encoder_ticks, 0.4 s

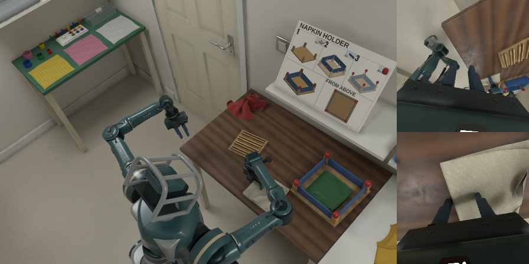R joints 89 15 -99 83 -91 83 65, 486 -37 774, 0 -6 -100, 5 -100 6, 56. L joints 96 82 -88 100 -64 90 -108, 400 375 901, 0 -42 -91, 80 -55 25, 26. Torso joints 264. Base. Camera -168 -657 2369, 33 53 -78, 73 -67 -14
3061,2221,919,2990,1012,2997,2788,56,3140,2982,1052,3182,1317,3076,823,26,264,0,0,2048

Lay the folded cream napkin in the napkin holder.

3062,2225,916,2993,1011,3001,2787,44,3140,2982,1052,3182,1317,3077,823,26,264,0,0,2048
